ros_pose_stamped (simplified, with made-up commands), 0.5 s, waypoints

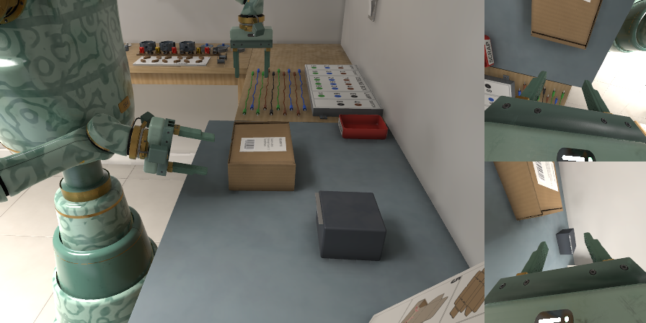R 353 -109 130, 95 18 -25, 25 6 97, 70. L 425 237 201, 0 1 -100, -100 -5 0, 70. Base. Camera 506 -801 518, -9 86 -50, 100 10 -2
right_pose: {position: {x: 0.3527, y: -0.1092, z: 0.1302}, orientation: {x: 0.503, y: 0.611, z: 0.468, w: 0.393}}
right_gripper: {position: 0.0703}
left_pose: {position: {x: 0.4250, y: 0.2370, z: 0.2013}, orientation: {x: -0.726, y: 0.688, z: 0.002, w: 0.003}}
left_gripper: {position: 0.0699}
base: {forward: 0.0000, left: 0.0000, turn_left: 0.000}

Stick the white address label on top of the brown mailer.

right_pose: {position: {x: 0.3527, y: -0.1092, z: 0.1301}, orientation: {x: 0.503, y: 0.611, z: 0.468, w: 0.393}}
left_pose: {position: {x: 0.4245, y: 0.2389, z: 0.2020}, orientation: {x: -0.725, y: 0.688, z: 0.004, w: 0.003}}
base: {forward: 0.0000, left: 0.0001, turn_left: 0.000}
